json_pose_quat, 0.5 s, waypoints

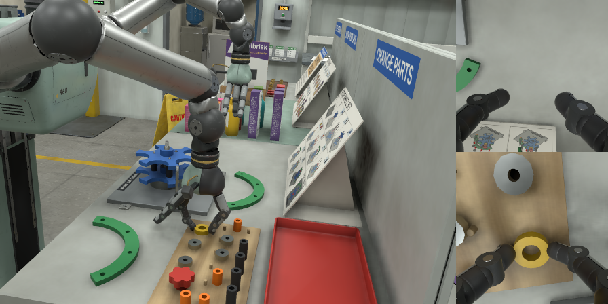R 539 -215 26, -1 0 -100, -99 11 1, 27, tips 0 -24 144, 23 96 135, 0 21 146, -23 98 133. L 539 266 175, 0 -1 -100, 0 100 -1, 41, tips 0 30 145, 23 -102 129, 0 -28 146, -23 -100 131. Base. Camera 704 -1021 495, -13 93 -34, 98 16 6
{"right": {"position": [0.539, -0.215, 0.026], "rotation": [0.003, 0.667, -0.745, -0.001], "gripper": 0.027, "thumb": [0.000, -0.024, 0.144], "index": [0.023, 0.096, 0.135], "middle": [0.000, 0.021, 0.146], "ring": [-0.023, 0.098, 0.133]}, "left": {"position": [0.539, 0.266, 0.175], "rotation": [0.000, -0.001, 1.000, -0.005], "gripper": 0.041, "thumb": [0.000, 0.030, 0.145], "index": [0.023, -0.102, 0.129], "middle": [0.000, -0.028, 0.146], "ring": [-0.023, -0.100, 0.131]}, "base": [0.000, 0.000, 0.000]}

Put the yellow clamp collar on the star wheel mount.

{"right": {"position": [0.537, -0.213, 0.052], "rotation": [0.004, 0.667, -0.745, -0.002], "gripper": 0.012, "thumb": [0.000, -0.018, 0.143], "index": [0.023, 0.089, 0.140], "middle": [0.000, 0.013, 0.144], "ring": [-0.023, 0.088, 0.140]}, "left": {"index": [0.023, -0.102, 0.130], "ring": [-0.023, -0.104, 0.128]}}
